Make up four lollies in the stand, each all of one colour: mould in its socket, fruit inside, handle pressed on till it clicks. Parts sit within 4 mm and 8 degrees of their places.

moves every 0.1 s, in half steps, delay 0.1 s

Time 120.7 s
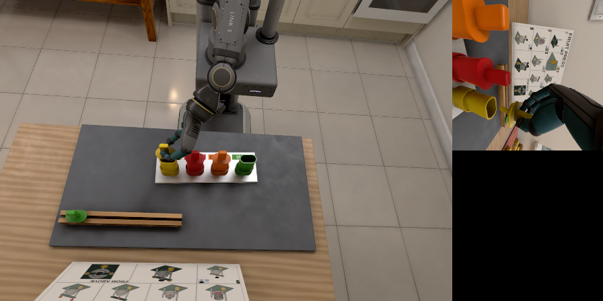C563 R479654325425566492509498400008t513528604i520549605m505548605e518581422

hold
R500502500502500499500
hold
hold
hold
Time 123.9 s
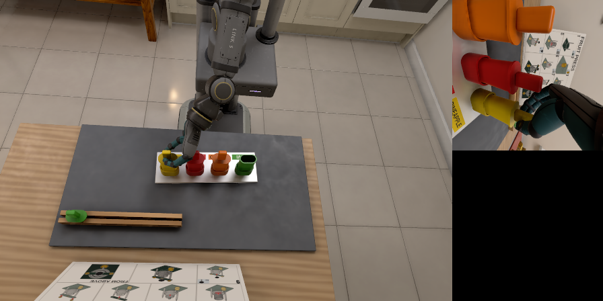C563 R479661325425565492511501401020t511523604i519555605m506555605e519583418

R475406475i501503500
R451414452500502500500t501499500
R426432431497502499500t501500500
R407462414497504499500
R397486404497504499500
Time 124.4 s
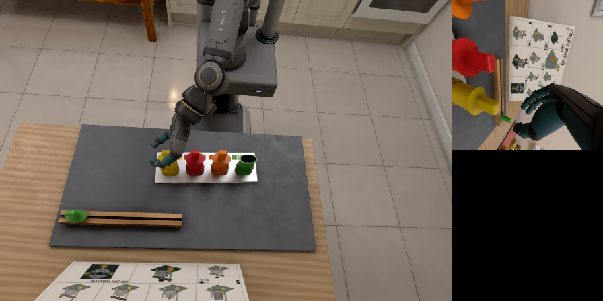C563 R468647315425566493510501400025t513520604i520558605m506558605e517583416

R390506401497504499500
R388520402496504500500
R387536407496504500500
R386550414
R389568424497502499500
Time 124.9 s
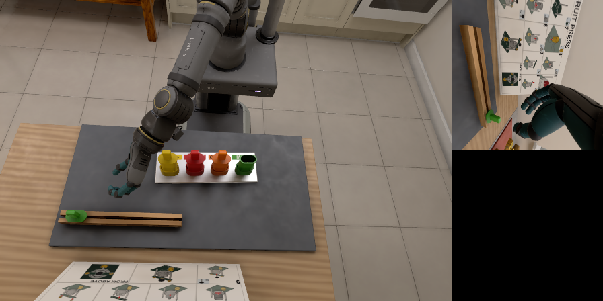C563 R448652298425566495507499400025t513520604i520558605m506559605e510594397

R392582436497502499500
R399596450
R408604466
R422602479
R436592487
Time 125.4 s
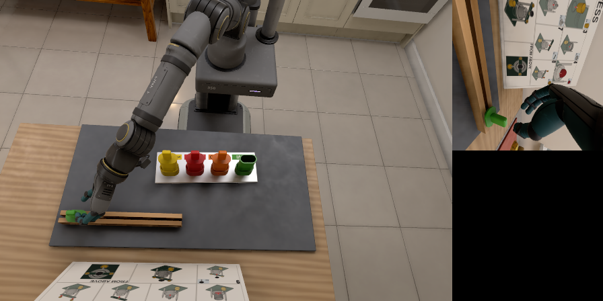C563 R432668290425566495506499400025t513520604i520558605m506559605e497611385

R450574493
R464558497
R477538499
hold
hold
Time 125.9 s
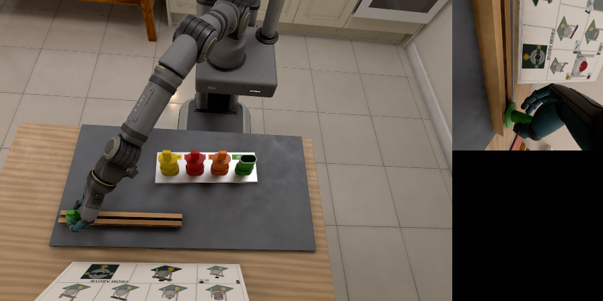C563 R425678289425566494506498400025t513520604i520558605m506559605e493620382

hold
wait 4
R503498501
hold
hold
hold
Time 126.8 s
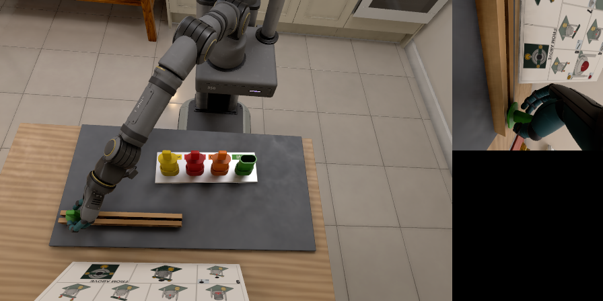C563 R425679289425566494506498400025t513520604i520558605m506559605e493619382

R500500500
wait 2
R498500501t500505500i500496500m500495500
R497500499498500501500
Ri500496500m500495500
Rt500504500i500495500m500494500
R498500501t500504500m500494500
Rt500504500i500495500m500494500
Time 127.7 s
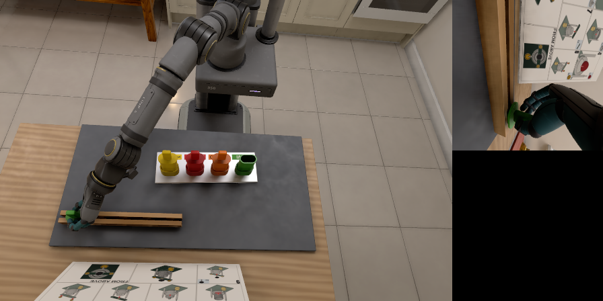C563 R424679289425566494506498400012t513527604i520552605m506550606e493620381

Rt500504500i500495500m500494500
Rt500499500i500495500m500499499
Rt500503499i500499500m499498499
R500496500t501509498i499499499m499496498
R500478500t501511497i499499499
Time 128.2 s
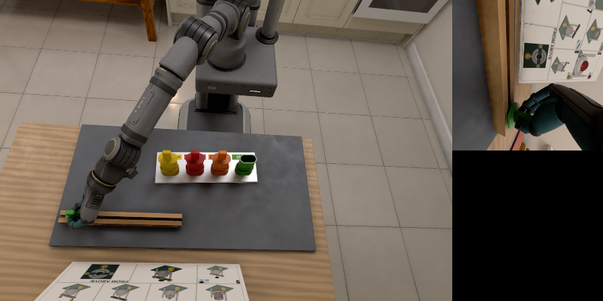C563 R424679289425566494506498400010t512526605i520548606m506548606e493620381

R500454500t501511497i499497499m500495498
R505422502t501509497i499495498
R516398505m500494497
R545388516
R579392527
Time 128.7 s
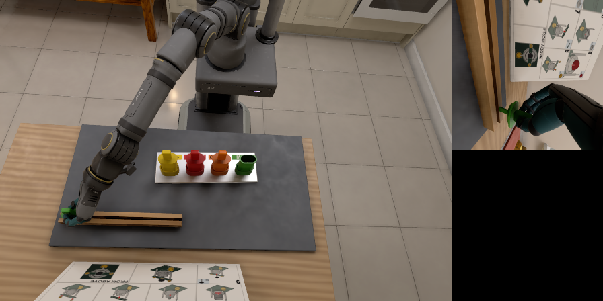C563 R425668289425566494506498400008t513528604i520549605m506548606e493613385

R610408537
R628426546502498499500e587402557
R638442552e589412563
R642452554e585424567
R647462556e580436570
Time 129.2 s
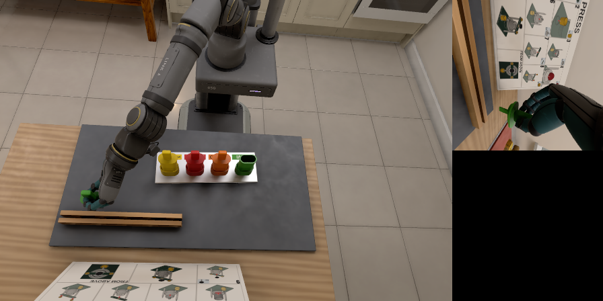C563 R446652296425566493507498400008t513528604i520549605m506548605e509595396

R647466556
R649470555502500499500t500509497i500497499m499495498
R649472555
R649476555
R650478556502498499500
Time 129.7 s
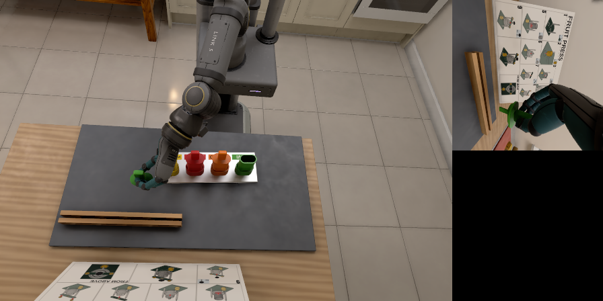C563 R474646306425566493508498400008t513528604i520549605m506548606e519586409

R652480555
R651482554
R651486554
R651490554
R651498554
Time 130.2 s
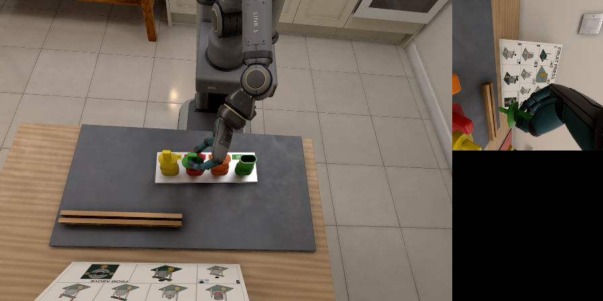C563 R502642317425566492509498400008t513528604i520549605m506548606e523582420

R649508555502498499500
R638528552
R623548544
R588564531
R554568518
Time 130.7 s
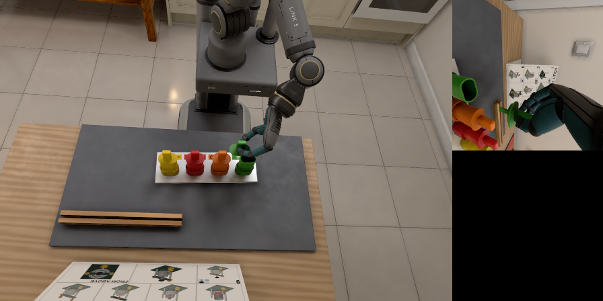C563 R529646326425566492510499400008t513528604i520549605m506548606e527583420

R524554510
hold
hold
hold
hold
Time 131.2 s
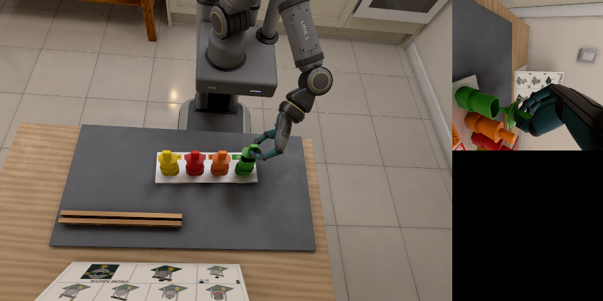C563 R534654328425566492510499400008t513528604i520549605m506548606e530584418

hold
hold
hold
R496500497
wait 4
R498506501499498503500t500514496i499494498m499493497
R496514502499496503500t501521492i498491496m499490495
R496526502500496504500
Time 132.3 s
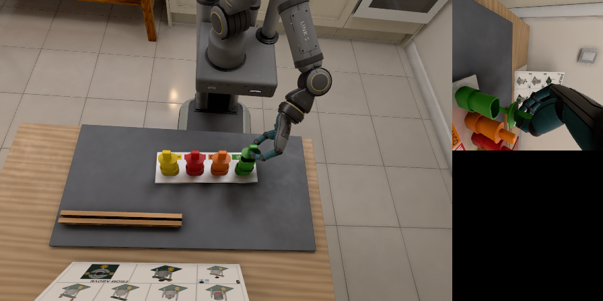C563 R533655328425566492510499401007t512529604i520549605m505548606e530584418

R496532502i498490497m499489495
R498534501
R500530500
R500526500
R499520498
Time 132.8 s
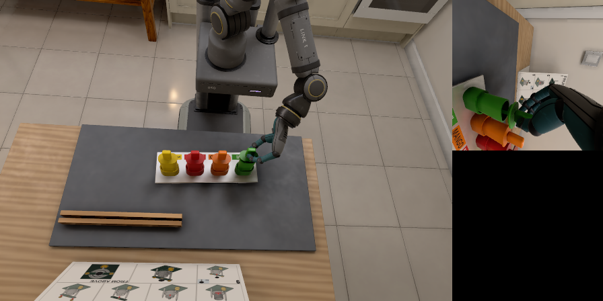C563 R533661328424565491511499401007t512529604i520548605m504547606e531585415

R499516498
R497514499
R497514499
R498514501
R497514499
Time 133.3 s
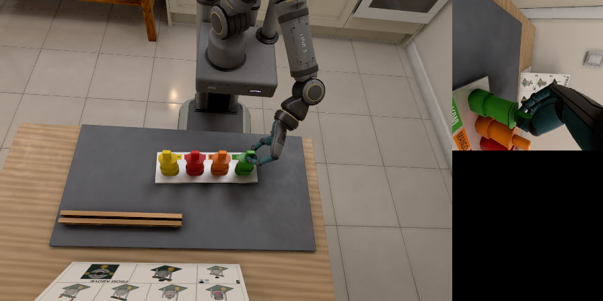C563 R533663328424565491511499401007t512529604i520548605m504547606e532586414

R498514501
R497514499
hold
R497510499
hold
hold
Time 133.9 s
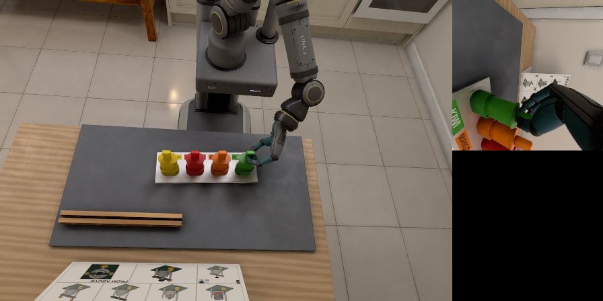C563 R533664328424564490511499401007t510529604i519548605m504548606e533586414

R497506499t502511497i499495498m501495498
R497502499t501500500i500499500m500499500
R497500499t500499500i500501500m500501500
R496498497t500499500i500502500m499502500
R495496498t500499500i500503500m499503500
R497492499t500498500i500503500m500503500
R497476499t501492500i500510500m500509500
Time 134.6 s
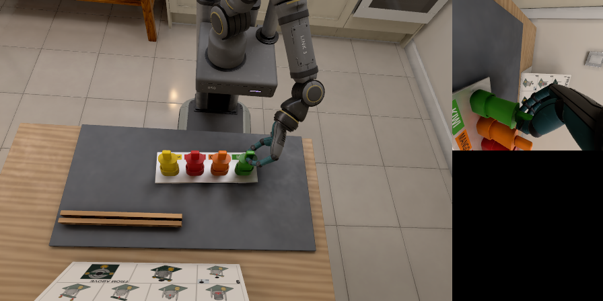C563 R533664328424565491511499401012t510526605i519551605m503551606e532586414

R498458501t502487500i500514500m501514500
R497440504i501513500m501513499
R497428511
R494426535m501504500
R491430562m501501500
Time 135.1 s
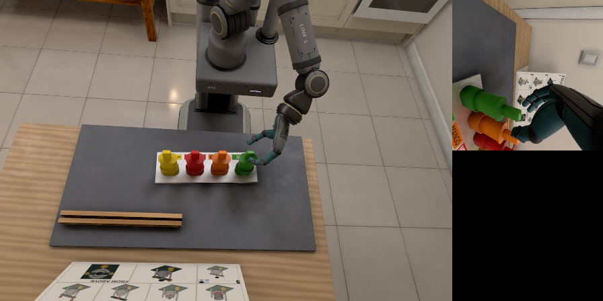C563 R533654330424565491511499401039t512513605i520566605m504565605e529583419

R487440587
R484448600500500500500
R485458597
R487466585
R491478558
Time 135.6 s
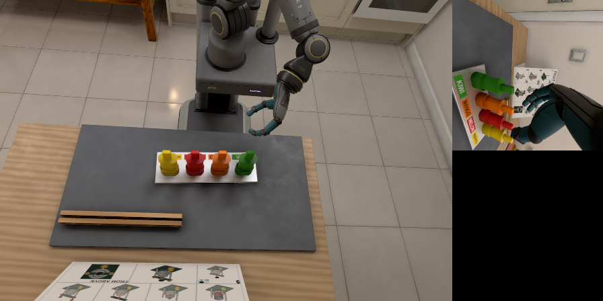C563 R531644347425565490512499401040t512513605i520566605m505565605e518580435

hold
hold
hold
hold
hold
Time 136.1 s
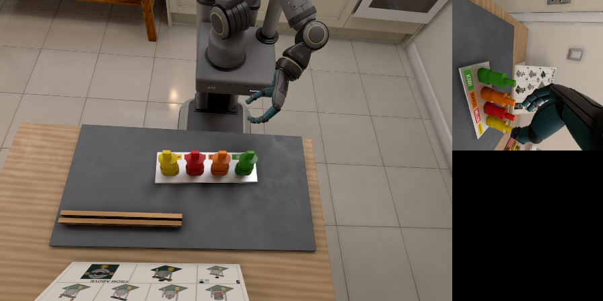C563 R530642351424565490512499401040t512513605i520566605m505565605e516580438

hold
hold
hold
hold
hold
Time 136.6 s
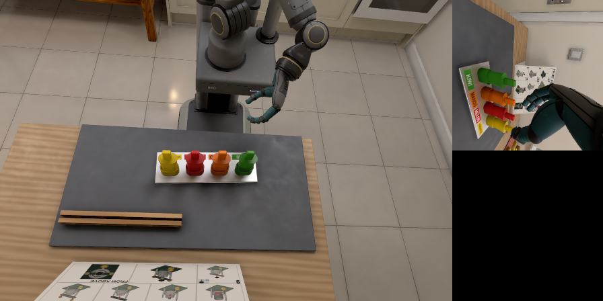C563 R530642351424565491512499401040t512513605i520566605m505565605e516580438

done
